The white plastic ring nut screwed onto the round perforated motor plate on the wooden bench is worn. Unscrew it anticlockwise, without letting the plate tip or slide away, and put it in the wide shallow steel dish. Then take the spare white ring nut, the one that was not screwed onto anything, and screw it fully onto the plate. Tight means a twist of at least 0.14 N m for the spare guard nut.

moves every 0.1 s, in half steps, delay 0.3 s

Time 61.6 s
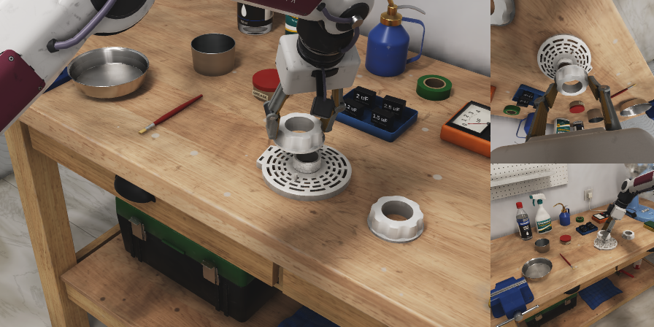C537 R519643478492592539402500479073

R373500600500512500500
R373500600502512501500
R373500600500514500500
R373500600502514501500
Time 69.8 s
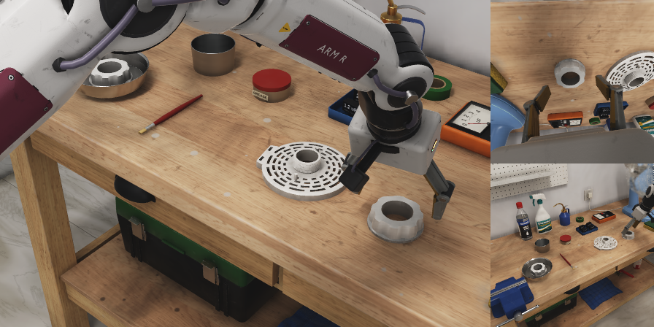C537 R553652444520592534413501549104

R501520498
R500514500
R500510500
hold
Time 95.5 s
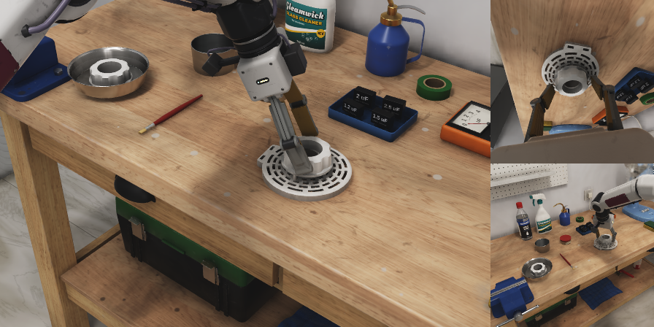C537 R523653475539592494517500599085

R499500497500418500500
R499498497500420500500
R501498498500428500500
R502498496500434500500
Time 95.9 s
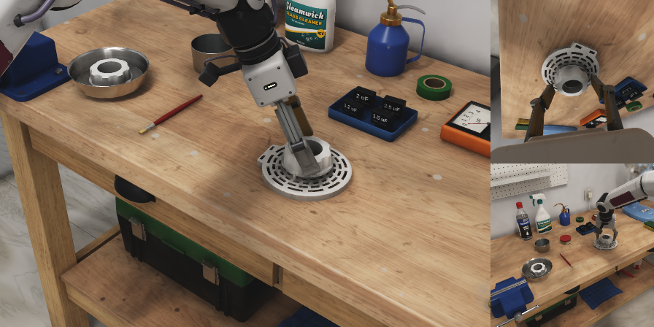C537 R523653474539592507484500599085

R501500498500440500500
R501500498500444500500
R501500498499446502500
R503500499499448502500
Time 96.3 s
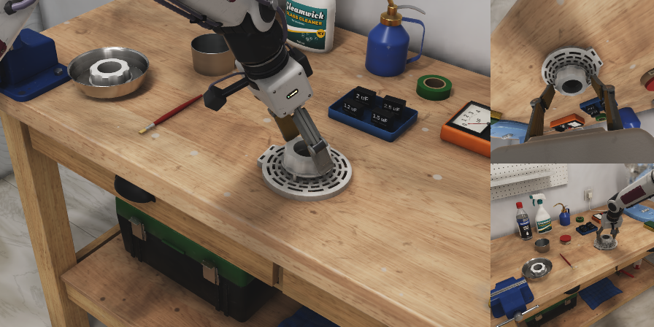C537 R523653474534592522445500583085

R503500499500448500500
R502500501500446500500
R501500498500444500500
R500500500500442500500
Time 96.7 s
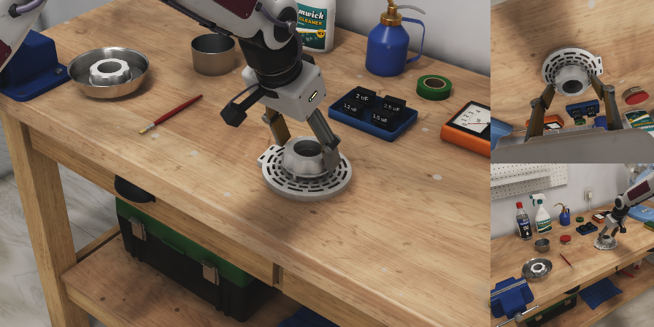C537 R524653474525592530424500565085

R501500498500438500500
R503500499500432500500
R505502498500424500500
R504500500500416500500
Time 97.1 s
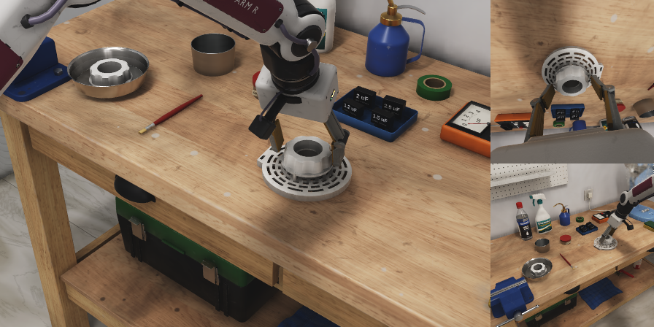C537 R524653474512592538405500531085

R503502499500422500500
R500500500502448501500
hold
hold
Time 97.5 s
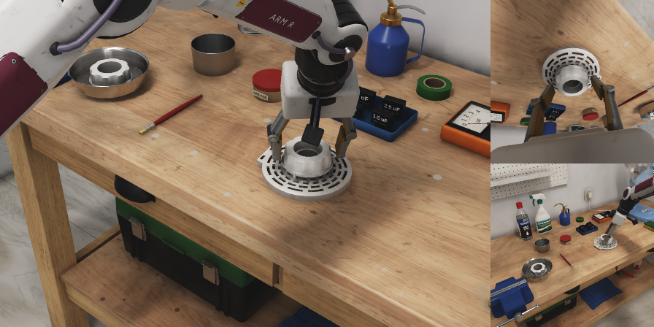C537 R524653474496592539401500489085

R500500500500500500500
hold
R500500500500500500460
R500500500500500500460
R500500500500500500460
R500500500500500500460
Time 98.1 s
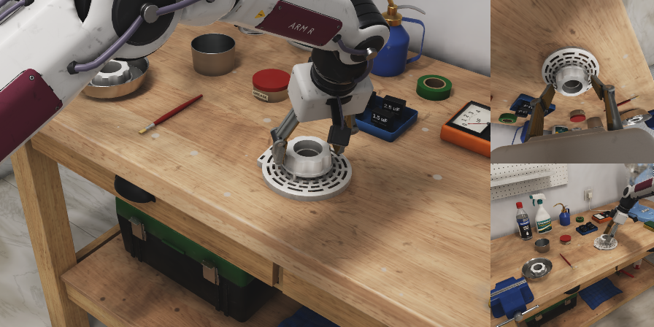C537 R525653473489592538404500473085

R500500500500500500490
R500500500500500500490
R500504500500500500490
R498514499
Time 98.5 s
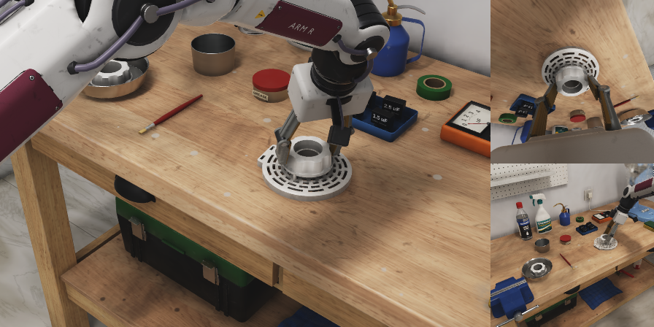C537 R524653473489592538404500473072

R496522498500514500500
R496524498498544499500
R494524499498572499500
R494524499498580499500
R494524499498576499500
R494524499498568499500
R494524499498564499500
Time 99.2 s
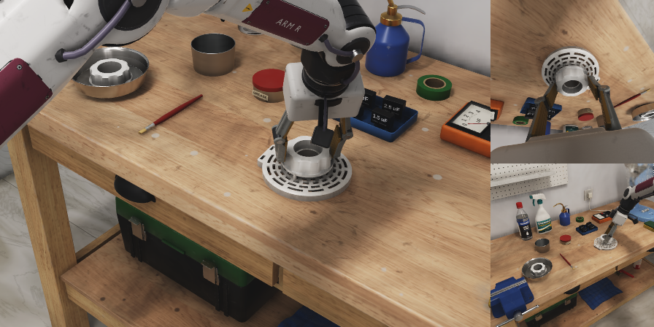C537 R524653473498592540400500494072

R494524499498558499500
R496524498498554499500
R496524498497550501500
R496524498497550501500
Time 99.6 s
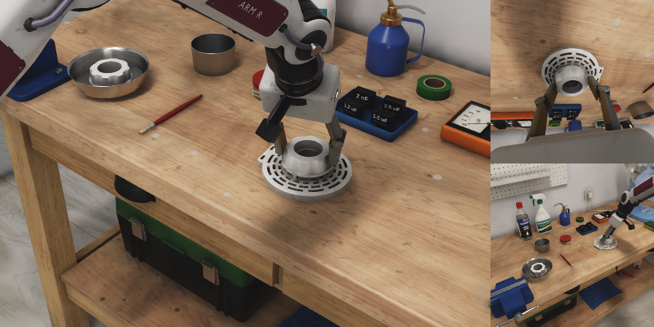C537 R524653474515592537407500538072

R496524500499550502500
R496524500499550502500
R496524500499552502500
R496524500499556502500
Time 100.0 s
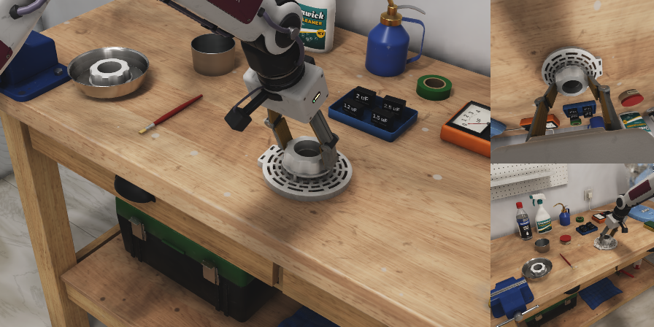C537 R524653474526591531424500565072

R496524500499560502500
R496524500499566502500
R496524500499574502500
R496524500499584502500
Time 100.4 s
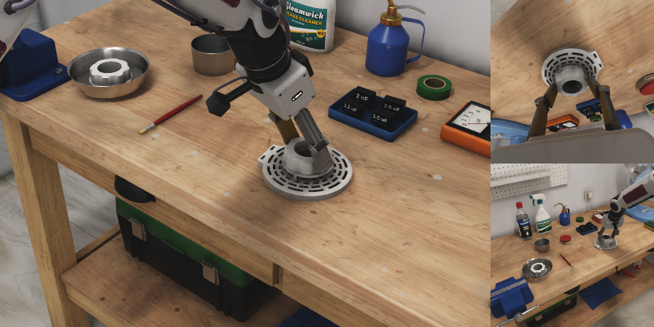C537 R523653474535591521449500586072

R497520501499582502500
R497510501499558502500
R499502502499530502513
R500500500
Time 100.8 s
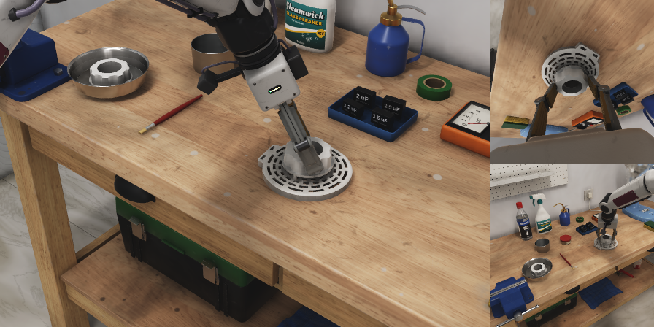C537 R523653474541591504490500600072

hold
hold
hold
R500500500
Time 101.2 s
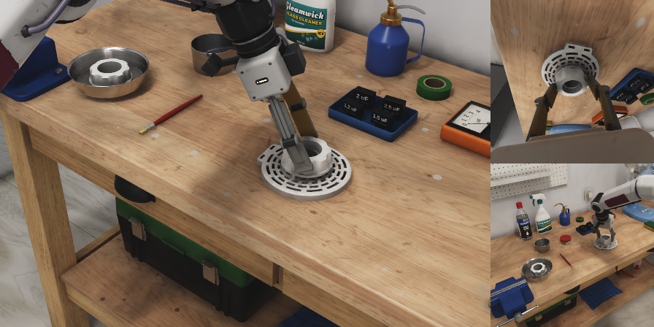C537 R523653475540591493517500599072

R500500500500490500500
R500500500500460500500
R501500498500430500500
R500498496500416500500
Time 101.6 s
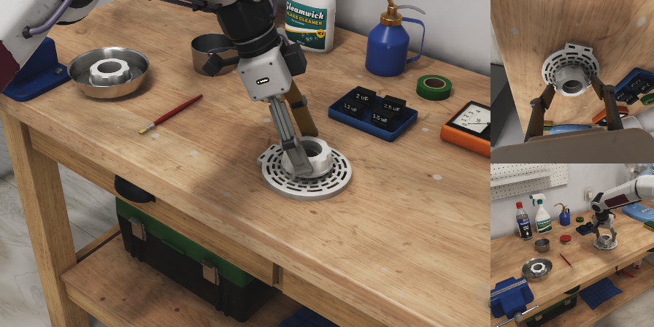C537 R523653475539592493517500599085

R499498497502420501500
R502498496502428501500
R501500498500436500500
R502500496500440500500
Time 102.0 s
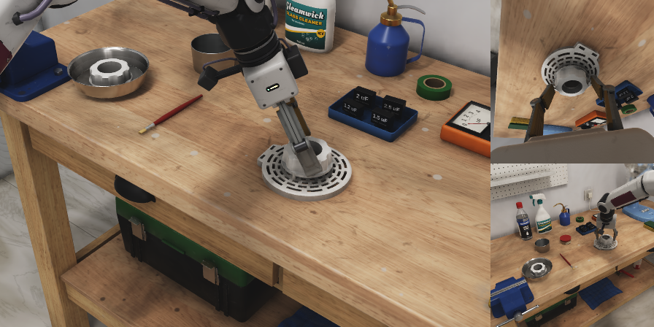C537 R523653474539592509477501597085

R501500498499444502500
R504500497499446502500
R502500501500448500500
R503500499500448500500
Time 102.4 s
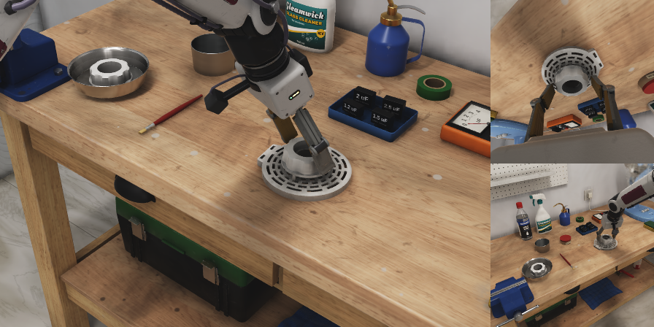C537 R523653474534592522445500583085

R500500500500448500500
R503500499500444500500
R500500500500442500500
R503500499500438500500
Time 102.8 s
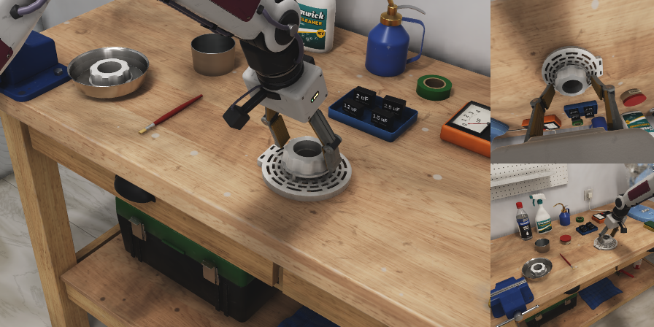C537 R524653474525592531421500561085

R503500499500432500500
R503500499500424500500
R503500499500414500500
R503500499500420500500
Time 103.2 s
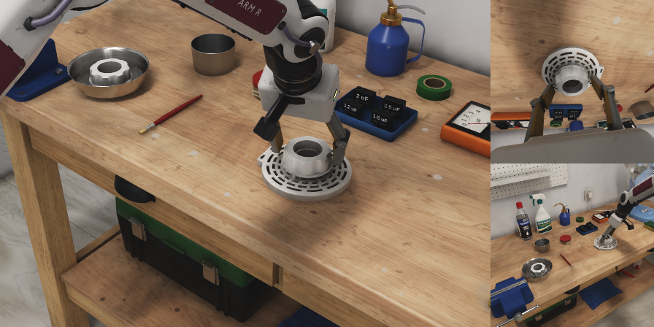C537 R524653474511592538403500526085

R503502499502448501500
hold
hold
R500500500500500500500
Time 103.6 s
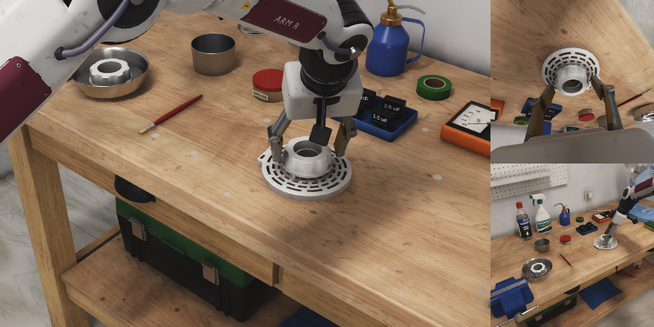C537 R524653474493592539402500482085

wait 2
R500500500500500500460
R500500500500500500460
R500500500500500500460
hold
R500500500500500500460
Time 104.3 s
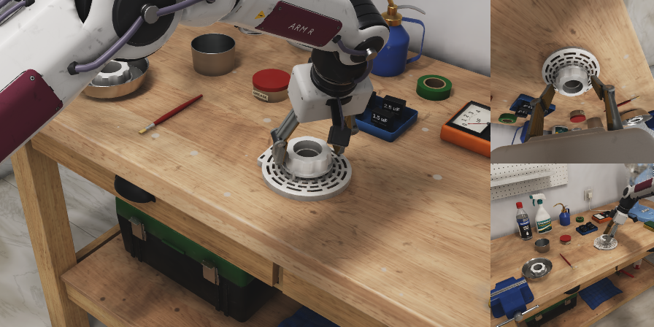C537 R525653474489592538404500473085

R500500500500500500490
R498504499500500500490
R496514498500502500490
R496522498500514500500
R495522497500544500500
R494522499498570499500
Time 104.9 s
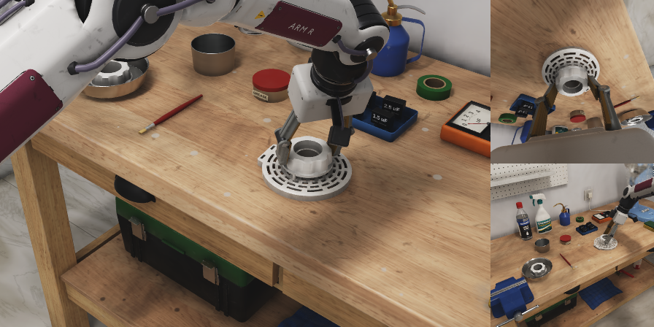C537 R525653474489592538404500473072

R494524499498580499500
R494522499497576501500
R494522499500568500500
R494522499500564500500
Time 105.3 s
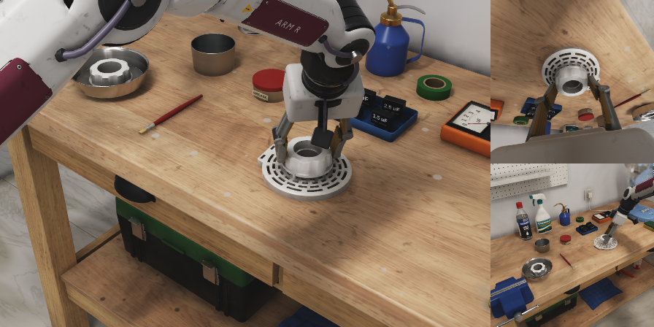C537 R524653473498592540400500494072

R494522499499558502500
R496522500497554501500
R496524500497552501500
R496524500499550502500
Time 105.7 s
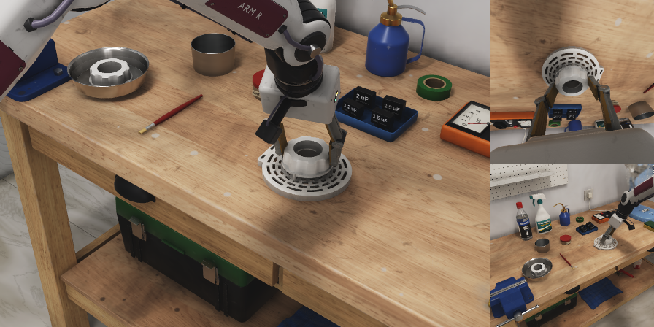C537 R524653473517591537409500542072

R496524500499550502500
R496524500499550502500
R496524500499552502500
R496524500499554502500
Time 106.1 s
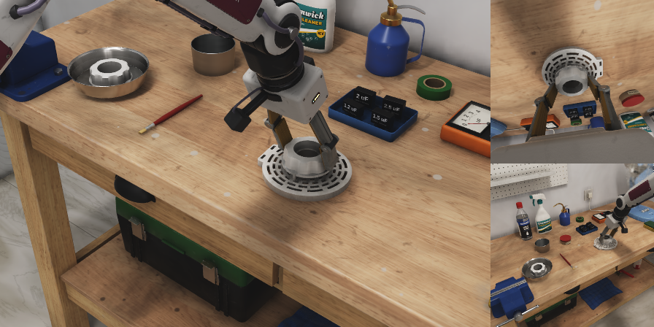C537 R524653474527591530425500566072

R496524500499560502500
R496524500499566502500
R497524501499576502500
R497524501499584502500
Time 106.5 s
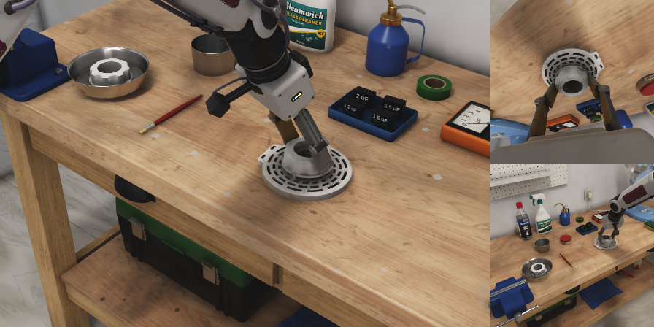C537 R523653474535591521449500586072

R497520501501582503500
R499510502501558503500
R499502502501530503513
R499500502
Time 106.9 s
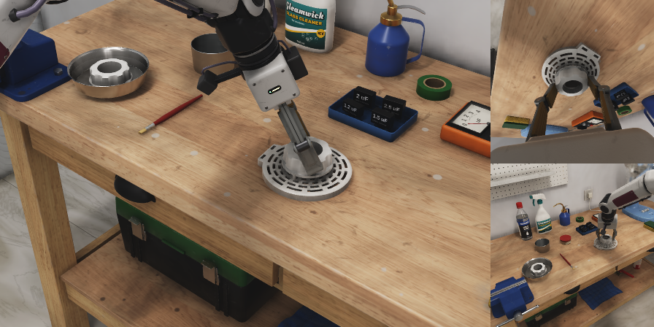C537 R523653474541591501497500600072

hold
R502500501
hold
hold
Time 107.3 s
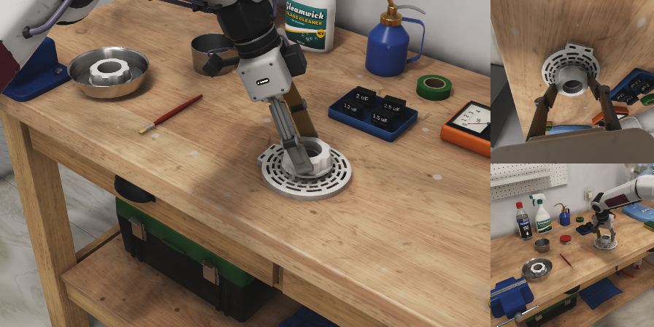C537 R523653475539592493517500599072

R500500500500490500500
R501500498500460500500
R500498496500430500500
R500498496500416500500
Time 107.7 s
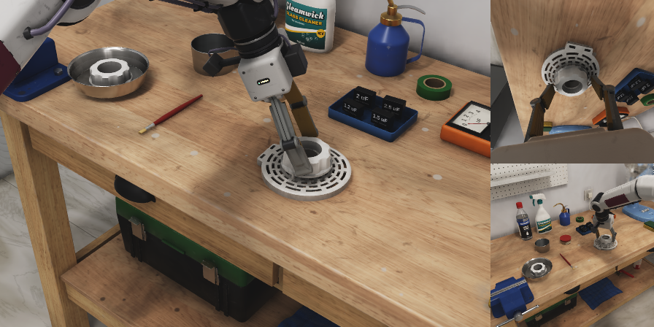C537 R523653475539592493517500599085

R499498497500420500500
R501500498500428500500
R501500498500436500500
R501500498500440500500
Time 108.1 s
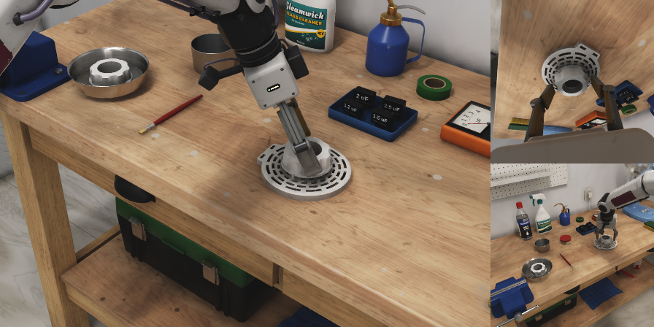C537 R523653474539592509477500597085

R501500498500444500500
R503500499500446500500
R501500498500448500500
R503498499500448500500
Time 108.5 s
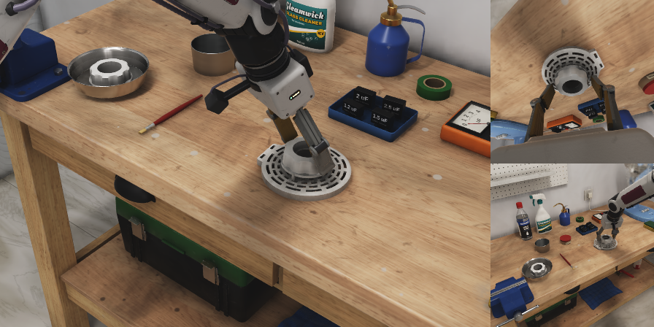C537 R523653474532592523441501581085

R501500498502448501500
R503500499500444500500
R501500498500442500500
R503500499500436500500
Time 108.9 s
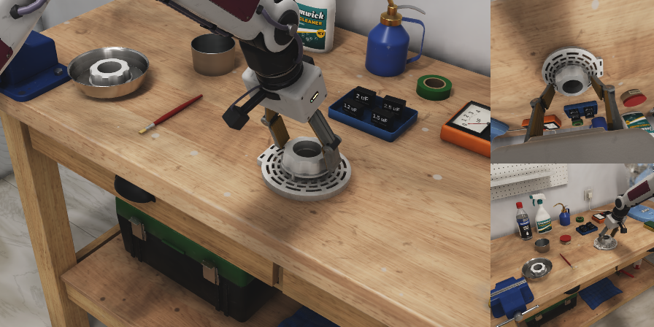C537 R524653474524592532419501558085

R503502499499432502500
R504502500500424500500
R502500501500416500500
R503500499502420501500
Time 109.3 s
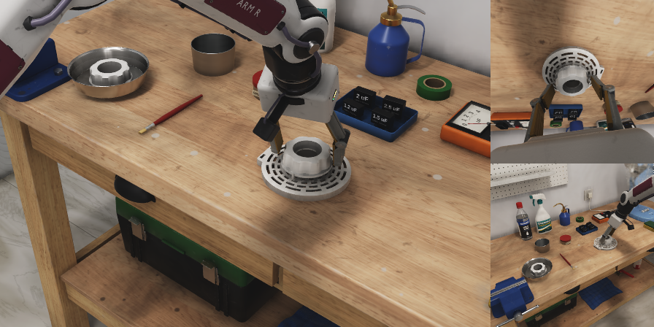C537 R524653474510592538403500525085

R502500501502448501500
R501500498500476500500
R500500500
hold
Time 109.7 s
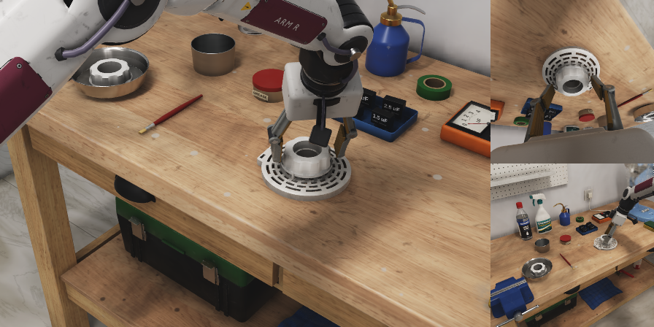C537 R524653474493592539402500483085

hold
R500500500500502500460
R500500500500500500460
R500500500500500500460
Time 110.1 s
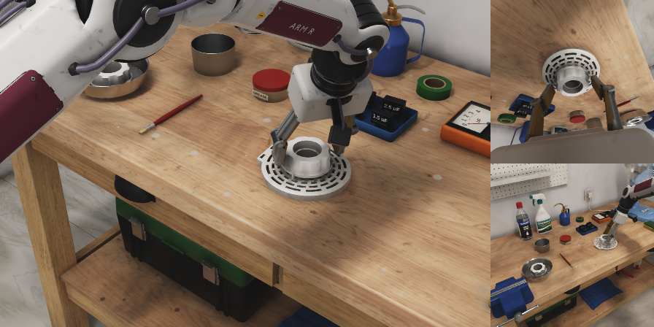C537 R525653474489592538404500473085

hold
R500500500500500500460
R500500500500500500490
R500504500500502500490
R498514499500502500490
R496522498500514500500
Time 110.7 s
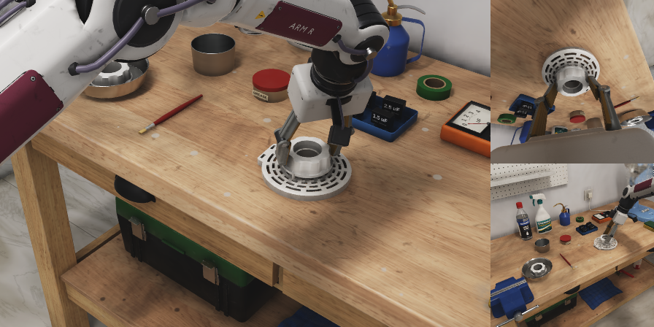C537 R525653474489592538404500472073

R495522497500544500500
R495524497500572500500
R492524498497582501500
R494524499497578501500
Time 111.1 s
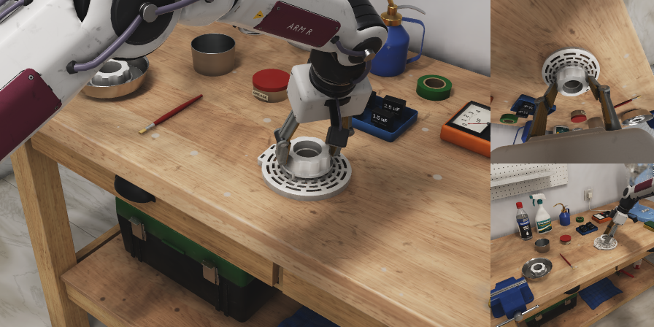C537 R524653474493592540402500481073

R494522499497568501500
R494522499497562501500
R494522499497558501500
R494522499496554503500
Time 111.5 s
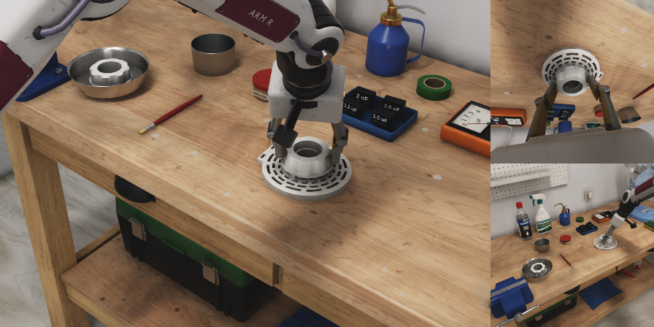C537 R524653474512591539404500529073

R494524499498552504500
R494524499498550504500
R496524500498550504500
R496524500498550504500
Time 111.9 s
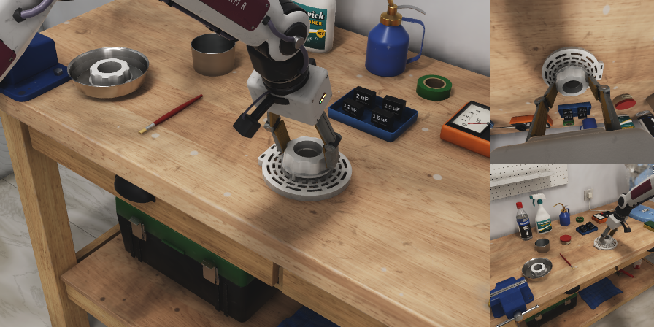C537 R524653474525591533420500560073

R496524500498552504500
R496524500498556504500
R496524500498560504500
R496524500500566504500
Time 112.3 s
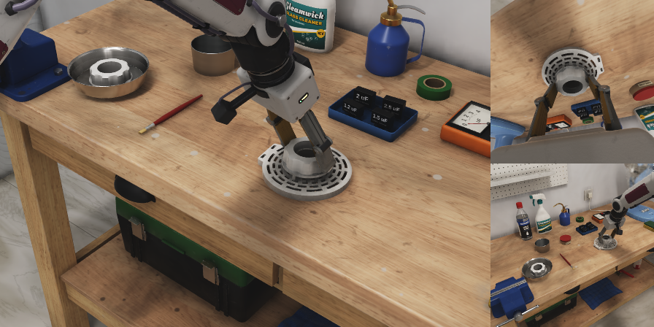C537 R523653474533591525438500579073

R496524500500574504500
R497524501500584504500
R497520501501582503500
R499510502501558503500
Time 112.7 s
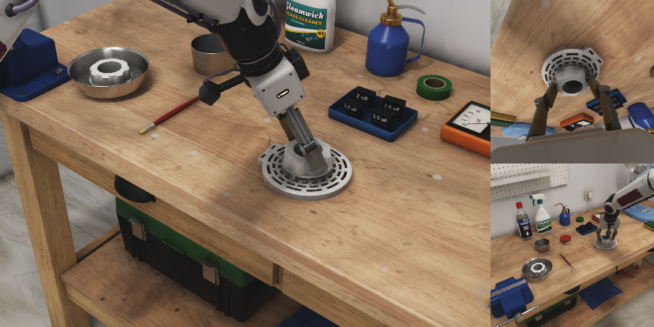C537 R523654474540591509478500597073

R499502502501530503512
R499500502
hold
hold
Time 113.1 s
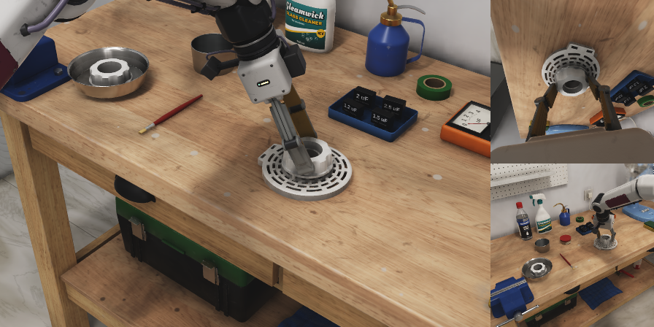C537 R523654475540592494515500599073

hold
hold
R501500498500490500500
R501500498500460500500
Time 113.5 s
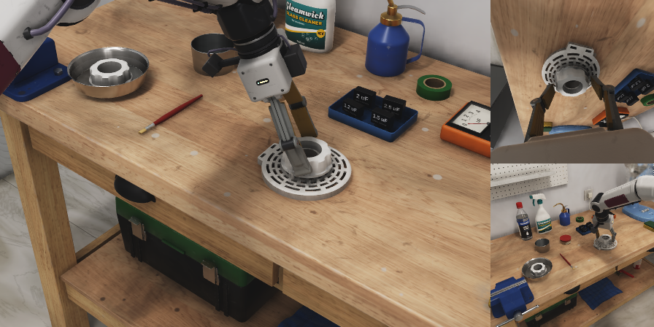C537 R523654475539592493517500599085

R502500496500432500500
R502498496500418500500
R499498497500420500500
R499498497500428500500
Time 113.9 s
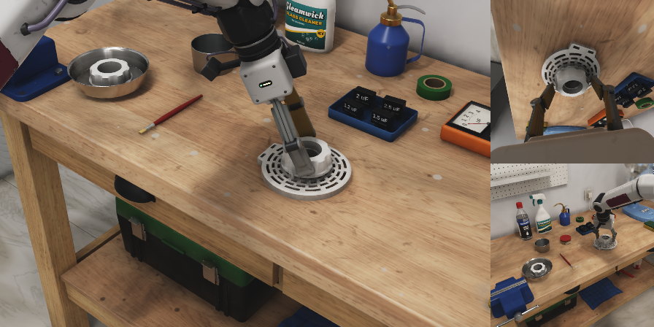C537 R523654475539592498504500600085

R501500498500434500500
R502500496500440500500
R503500499502444501500
R501500498502446501500
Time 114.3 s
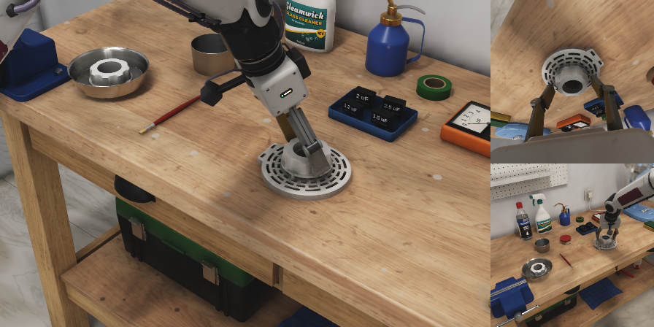C537 R523654474535592518453501588085

R501500498500448500500
R503498499500448500500
R502500501500446500500
R503500499500444500500
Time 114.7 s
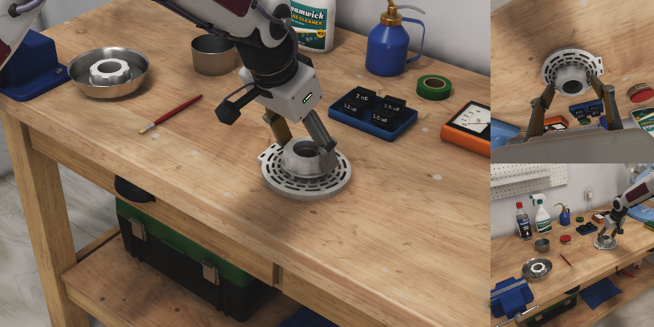C537 R523654474528592528429500570085

R501500498500442500500
R503500499500438500500
R503502499500432500500
R503502499500424500500
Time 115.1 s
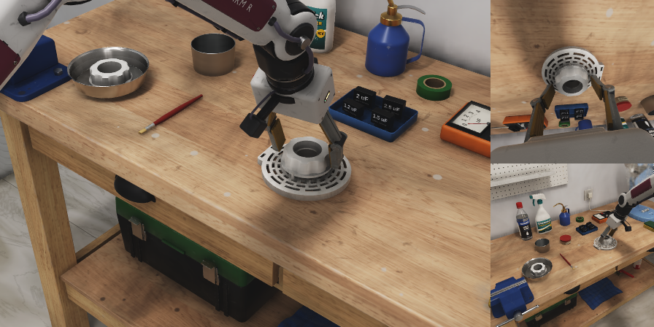C537 R524653474518592536410500544085

R503500499500414500500
R504500500502420501500
R502500501502446501500
hold
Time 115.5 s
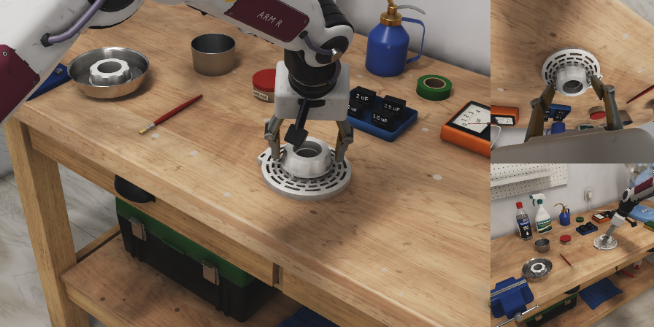C537 R524654474501592539400500503085

hold
hold
R500500500500502500460
R500500500500500500460
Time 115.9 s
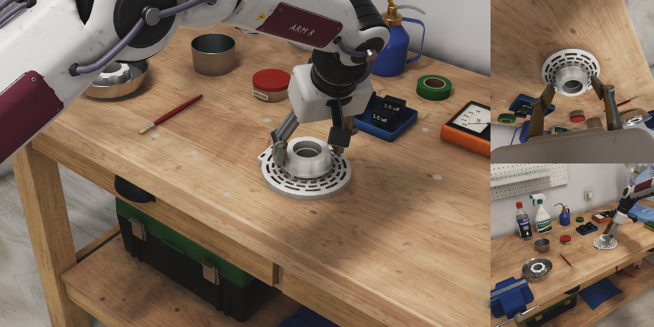C537 R524653474489592538404500472085

R500500500500500500460
R500500500500500500460
R500500500500500500490
R500500500500500500490
R500502500500500500490
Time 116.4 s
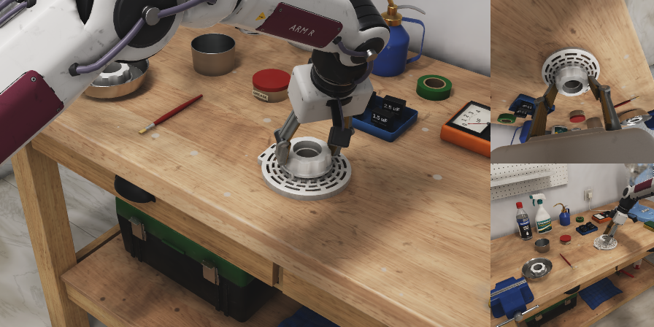C537 R524653474489592539404500472073

R498510499
R497520496500504500500
R497524496500530500500
R495524497498560499500
R495524497496580500500
R493524496496580500500
R495524497497572501500
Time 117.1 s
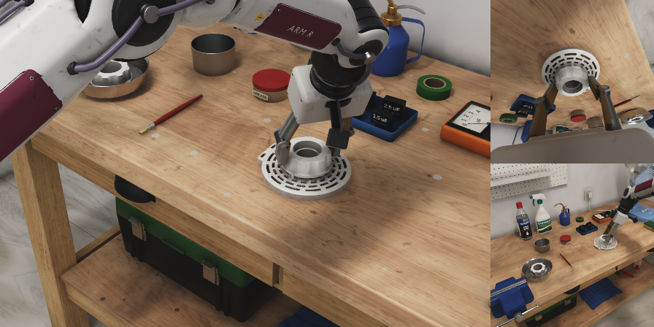C537 R524654474492591541402500482073

R495524497497566501500
R495524497497560501500
R495524497496556503500
R495524497496552503500
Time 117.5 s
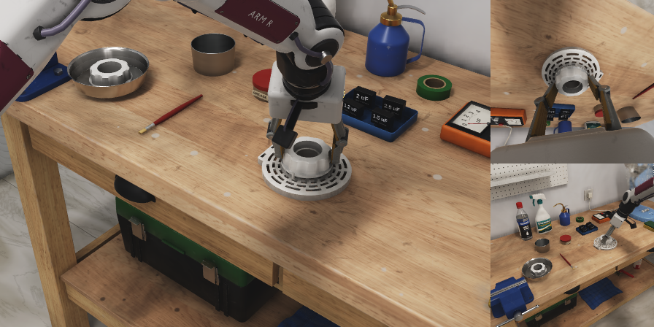C537 R524654474510591540403500524073

R495524497496552503500
R495524497498550504500
R494524499498550504500
R494524499498550504500
